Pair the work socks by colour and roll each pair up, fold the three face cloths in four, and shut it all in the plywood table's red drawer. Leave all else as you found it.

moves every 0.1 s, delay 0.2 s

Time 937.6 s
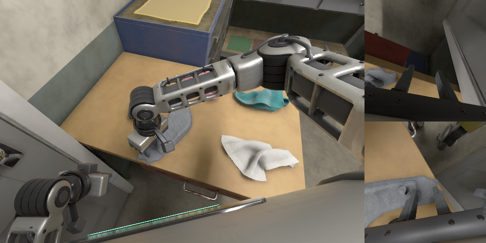C558 R475626299493599491442489419032e546552314 L441630281503591541400500509047e440594188 E488557

R501500500500500500500
hold
hold
hold
R499505498
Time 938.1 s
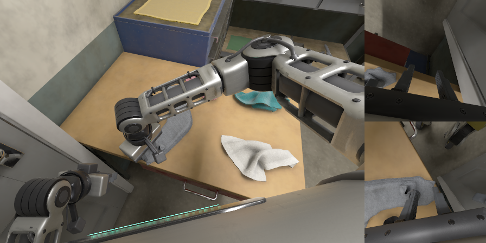C558 R473627297500600500443500418032e540552314 L441630281503591541400500509047e440594188 E488557

R499510497
R499511496
R500511496
R501513498500500501500
R502513502
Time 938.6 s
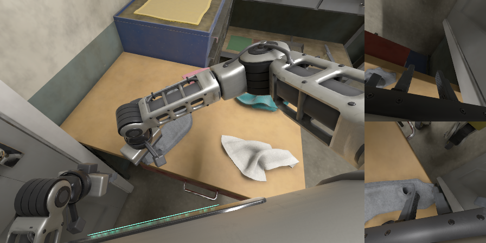C558 R473630295500600500443500418032e540554313 L441630281503591541400500509047e440594188 E488557

R502508503
hold
hold
hold
hold
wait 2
